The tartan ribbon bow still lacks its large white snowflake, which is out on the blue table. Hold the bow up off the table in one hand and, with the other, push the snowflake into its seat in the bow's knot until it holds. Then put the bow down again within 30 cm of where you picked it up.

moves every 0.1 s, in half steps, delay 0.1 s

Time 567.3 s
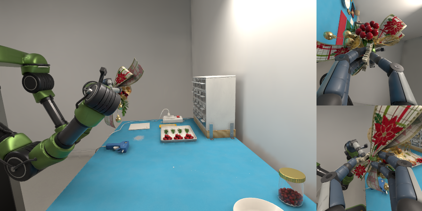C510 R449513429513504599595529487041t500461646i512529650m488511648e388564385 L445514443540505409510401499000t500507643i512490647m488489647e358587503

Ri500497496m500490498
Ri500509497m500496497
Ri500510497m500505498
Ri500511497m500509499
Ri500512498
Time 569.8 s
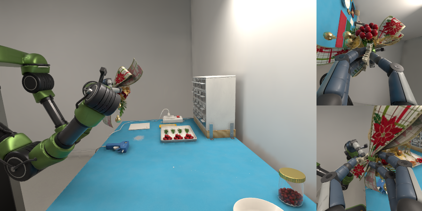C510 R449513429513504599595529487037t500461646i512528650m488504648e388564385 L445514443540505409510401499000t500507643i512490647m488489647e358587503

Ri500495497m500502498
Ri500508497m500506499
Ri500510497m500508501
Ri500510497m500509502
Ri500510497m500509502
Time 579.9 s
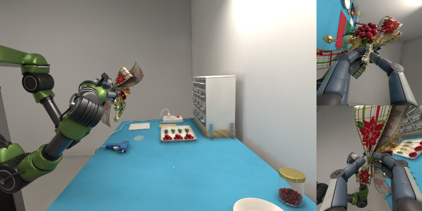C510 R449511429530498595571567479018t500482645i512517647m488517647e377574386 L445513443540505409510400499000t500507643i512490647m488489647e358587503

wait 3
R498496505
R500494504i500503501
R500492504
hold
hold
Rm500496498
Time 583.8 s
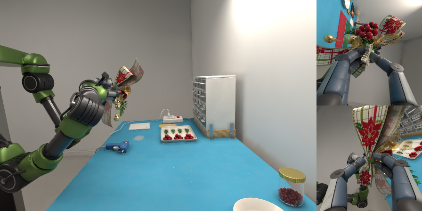C510 R450511429530499595571567479018t500482645i512517647m488517647e377574386 L445513443540505409510400499000t500507643i512490647m488489647e358587503

hold
hold
Ri500504501
hold
hold
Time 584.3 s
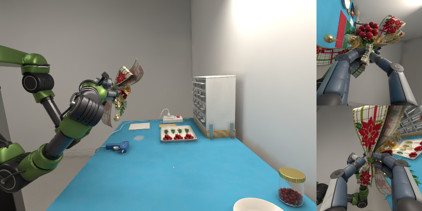C510 R450511429530499595571567479018t500482645i512517647m488517647e377574386 L445513443540505409510400499000t500507643i512490647m488489647e358587503

hold
hold
hold
hold
hold
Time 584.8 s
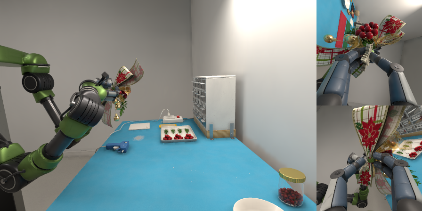C510 R450511429530499595571567479018t500482645i512517647m488517647e377574386 L445513443540505409510400499000t500507643i512490647m488489647e358587503

hold
hold
hold
hold
hold
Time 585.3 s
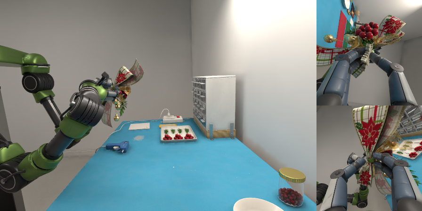C510 R450511429530499595571567479018t500482645i512517647m488517647e377574386 L445513443540505409510400499000t500507643i512490647m488489647e358587503

hold
hold
hold
hold
hold
hold
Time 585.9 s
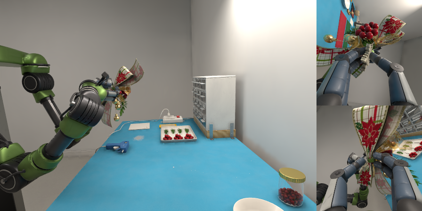C510 R450511429530499595571567479018t500482645i512517647m488517647e377574386 L445513443540505409510400499000t500507643i512490647m488489647e358587503

hold
hold
hold
hold
hold
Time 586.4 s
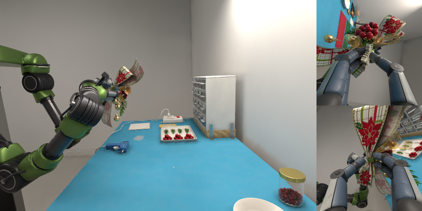C510 R450511429530499595571567479018t500482645i512517647m488517647e377574386 L445513443540505409510400499000t500507643i512490647m488489647e358587503

hold
hold
hold
hold
hold
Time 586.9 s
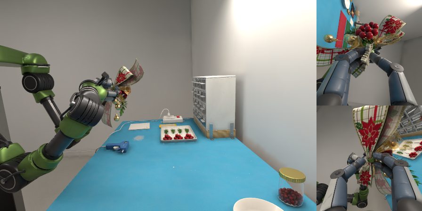C510 R450511429530499595571567479018t500482645i512517647m488517647e377574386 L445513443540505409510400499000t500507643i512490647m488489647e358587503

hold
hold
hold
hold
hold
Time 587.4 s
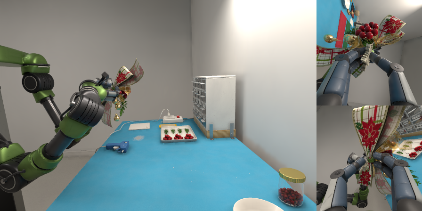C510 R450511429530499595571567479018t500482645i512517647m488517647e377574386 L445513443540505409510400499000t500507643i512490647m488489647e358587503

hold
hold
hold
hold
Ri500504502
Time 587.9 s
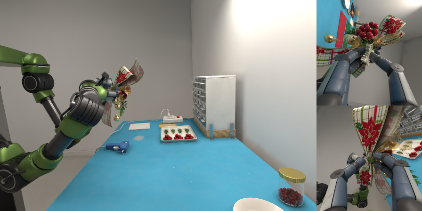C510 R450511429530499595571567479018t500482645i512517647m488517647e377574386 L445513443540505409510400499000t500507643i512490647m488489647e358587503

hold
hold
Ri500503501
Rm500494498
hold
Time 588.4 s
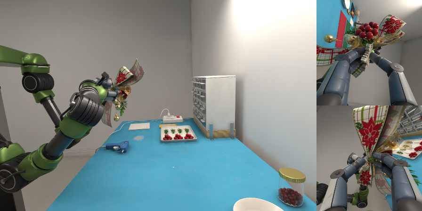C510 R450511429530499595571567479019t500482645i512518647m488518647e377574386 L445513443540505409510400499000t500507643i512490647m488489647e358587503

Ri500503500
hold
Ri500503500
hold
hold
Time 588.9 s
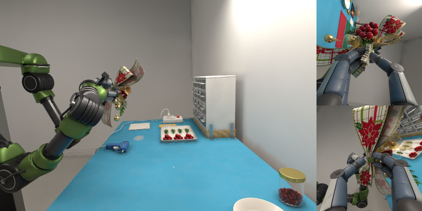C510 R450511429530499595571567479018t500482645i512517647m488517646e377574386 L445513443540505409510400499000t500507643i512490647m488489647e358587503

hold
hold
Rm500494499
hold
Rt500501500i500502501
R497498504i500499500m500497500
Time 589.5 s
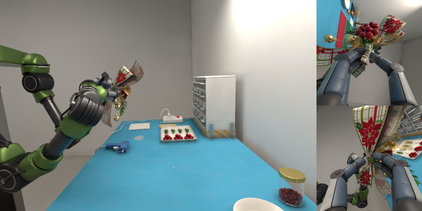C510 R450511429530499595571567479018t500482645i512517647m488517647e377574386 L445513443540505409510400499000t500507643i512490647m488489647e358587503

R499500503t500510496i500493497m500492497
R499502503t500520491i500484494m500483494
R499504503t500529483i500476489m500475488
Rt500523487i500480491m500478490
Ri500481491m500478490
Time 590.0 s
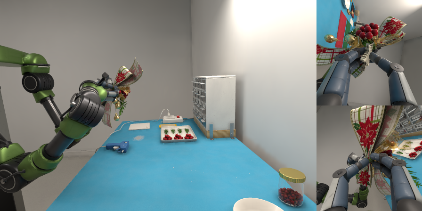C510 R450511429530498595571567479004t500491642i512510644m488513645e377574386 L445514443540505409510401499000t500507643i512489647m488489647e358587503

Rt500523487i500481491
hold
Rt500522488m500481491
Rt500521488i500483492
Rt500520489m500482492
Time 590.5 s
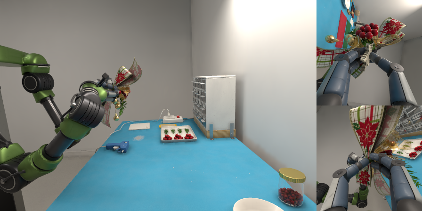C510 R450511429530498595571567479002t500491642i512510644m488511645e377574386 L445514443540505409510401499000t500507643i512489647m488489647e358587503

Ri500484493m500483492
Rt500519491i500485494m500484493
Rt500518491i500486494
Rm500485493
Rt500517492m500485494
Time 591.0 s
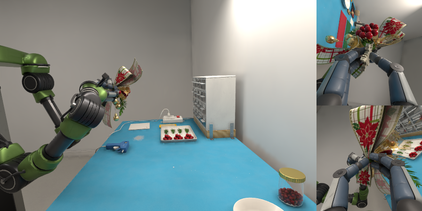C510 R450511429530498595571567479002t500491643i512509645m488511645e377574386 L445514443540505409510401499000t500506643i512489647m488489647e358587503

Rt500515493i500488495m500486495
Rt500514493i500489495m500487495
Rt500513494i500490496m500488495
Rt500511495i500491497m500490496
Rt500510496i500492497m500491496
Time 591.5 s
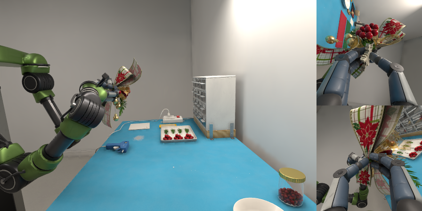C510 R450511429530498595571567479002t500491643i512509645m488510645e377574386 L445514443540505409510401499000t500506643i512489647m488489647e358587503

Rt500509497i500493498m500492497
Rt500508497i500494498m500493497
Rt500507497
Rt500506498i500495498m500494498
Rt500504499i500496499m500496499
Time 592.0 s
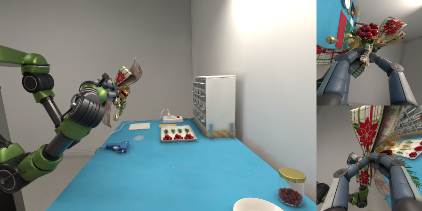C510 R450511429530498595571567479002t500491643i512510645m488511645e377574386 L445514443540505409510401499000t500506643i512489647m488489647e358587503

Rt500503499i500497499
Rm500497499
Rt500502500i500498500
Rt500501500i500499500m500498500
Rt500500501m500499500
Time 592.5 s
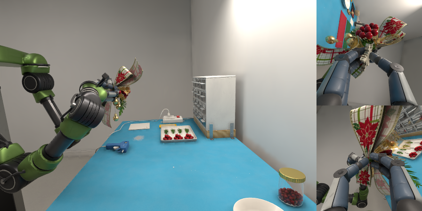C510 R450511429530498595571567479003t500490644i512510645m488511646e377574386 L445514443540505409510401499000t500506643i512489647m488489647e358587503

Rt500499501i500500501
hold
hold
Rm500499500
Rt500498501
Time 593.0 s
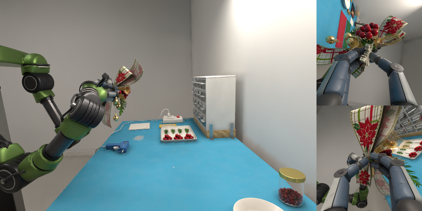C510 R450511429530498595571567479004t500490644i512510646m488511646e377574386 L445514443540505409510401499000t500506643i512489647m488489647e358587503

hold
hold
R497498504t500497501i500501500m500501500
R496498505t500494501i500505500m500504500
R496496505496500500500t500492501i500507500m500506500
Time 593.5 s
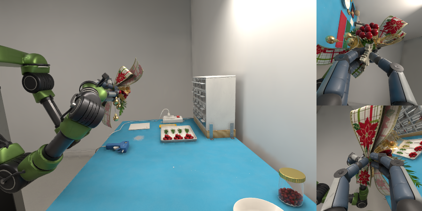C510 R450511429530498595571567479004t500490644i512510647m488511646e377574386 L445514443540505409510401499000t500506643i512489647m488489647e358587503

R496496505490500499500t500492501i500507500m500506500
R496494505483498498500t500494501i500506501m500505501
R496494505480496497500t500497501i500505501m500504501
R496494505477496499500t500499500i500504501m500504501
R497496504477496499500
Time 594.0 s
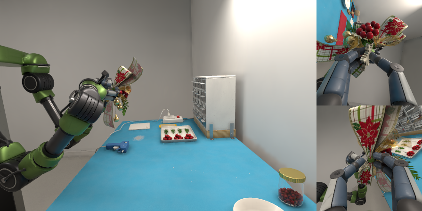C510 R450511430529505596572565475020t500481646i512517646m488517647e379572385 L445514443540505409510401499000t500506643i512489647m488489647e358587503

R497496504477498499500
R499496503480498497500
R499496503486498499500m500501500
hold
Ri500499500
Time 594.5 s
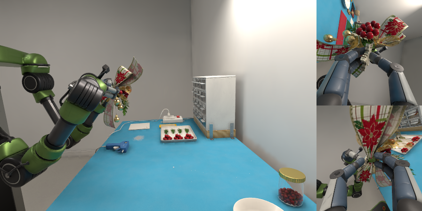C510 R449511430528517595573560468022t500481646i512520647m488519647e383568384 L445514443540505409510401499000t500506643i512489647m488489647e358587503

hold
Rm500501500
Ri500499500m500500501
Rm500499500
Ri500498500
